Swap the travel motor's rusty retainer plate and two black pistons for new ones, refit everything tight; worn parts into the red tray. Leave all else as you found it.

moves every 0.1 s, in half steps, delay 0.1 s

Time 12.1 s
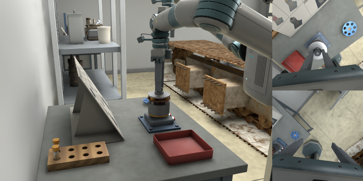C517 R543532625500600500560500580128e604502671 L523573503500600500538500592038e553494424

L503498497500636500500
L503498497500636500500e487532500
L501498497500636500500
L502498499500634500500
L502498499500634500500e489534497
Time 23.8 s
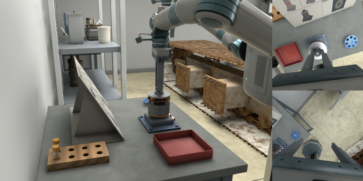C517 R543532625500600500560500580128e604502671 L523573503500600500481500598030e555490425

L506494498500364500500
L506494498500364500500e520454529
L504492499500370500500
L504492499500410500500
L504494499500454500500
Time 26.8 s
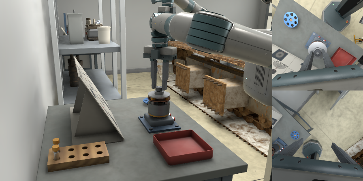C517 R543532625500600500560500580128e604502671 L523573503500600500577500436037e548508422

L504500499500636500500e492526502
L501500497501636502500
L502498499500636500500
L501498497500636500500e493524504
L502498499500634500500
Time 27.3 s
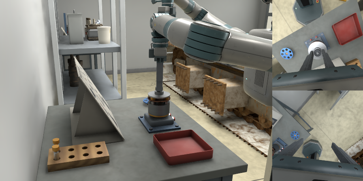C517 R543532625500600500560500580128e604502671 L523573503500600500483500401037e547514422

L503498497502628499500
L503498497502590499500
hold
hold
hold
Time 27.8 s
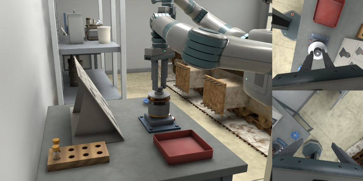C517 R543532625500600500560500580128e604502670 L523573503500600500423500436037e546519422

hold
L502498499500500500482
hold
hold
hold
L504498499500492500500
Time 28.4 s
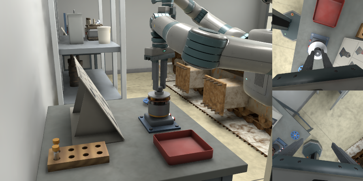C517 R543532625500600500560500580128e604502670 L523573503500600500423500436030e546519422

L504498499500454500500e501488504
L504498499498410501500
L504498499498378501500
L503498497500366500500e505476503
L503496497500364500500
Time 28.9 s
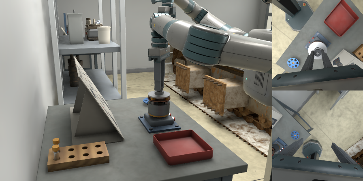C517 R543532625500600500560500580128e604502670 L523573503500600500467500406030e546516422

L503496497500364500500
L503496497498364501500e506472505
L503496497498364501500
L503496497500364500500
L503496497500364500500e506470506
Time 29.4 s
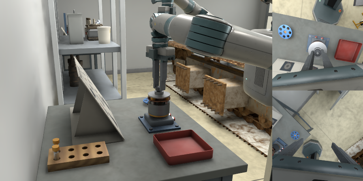C517 R543532625500600500560500580128e604502670 L523573503500600500565500424030e548510421

L503496497500362500500
L503496497498362501500
L503496497500364500500e509466510
L503496497500364500500
L503494497500364500500
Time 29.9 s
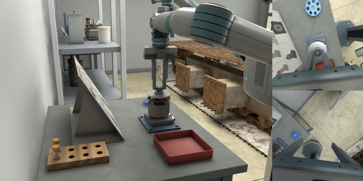C517 R543532625500600500560500580128e604502671 L523573503500600500598500519030e550504422

L503494497500364500500e510464512
L503494497500364500500
L503494497500362500500e513460515
L503494497500362500500
L503494497500364500500e516460516
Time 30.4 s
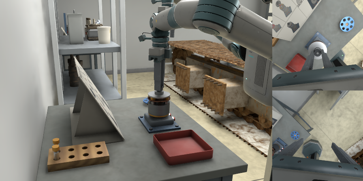C517 R543532625500600500560500580128e604502671 L523572503500600500533500595030e553496423

L504494499500364500500
L504494499500364500500e517456520
L504494499500362500500
L504494499500364500500e520454523
L504494499500364500500
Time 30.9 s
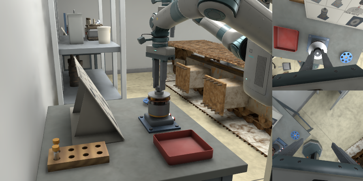C517 R543532625500600500560500580128e604502670 L523572503500600500434500575030e557486427

L504494499500372500500
L504494499500410500500e515468521
L504494499500454500500
hold
hold
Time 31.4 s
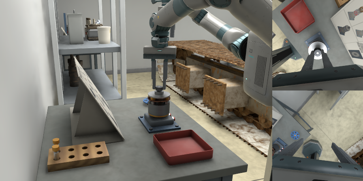C517 R543532625500600500560500580128e604502670 L523572503500600500401500515030e561478431

hold
L504496499500504500510
L504498499500514500507
L503500497500554500500
L501502497500596500500
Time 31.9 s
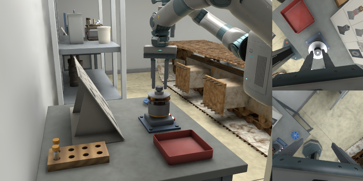C517 R543532625500600500560500580128e604502670 L523572503500600500402500520037e561478431

L501502497500626500500e474550479
L501500497500636500500
L503498497500638500500e478546484
L504498499500638500500
L501498497500638500500e480544490
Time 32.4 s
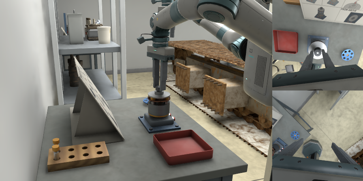C517 R543532625500600500560500580128e604502670 L523572503500600500460500592037e556487426

L501498497500638500500
L501498497500638500500e483542493
L501500497500640500500
L501498497500640500500e484540497
L503498497500640500500
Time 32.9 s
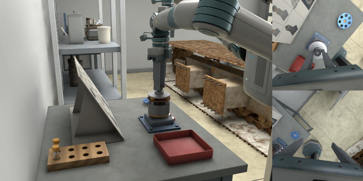C517 R543532625500600500560500580128e604502670 L523572503500600500561500579037e552497423

L504498499500638500500e487534498
L504500499500638500500
L502500499500638500500
L501498497500640500500e488534502
L501498497500640500500
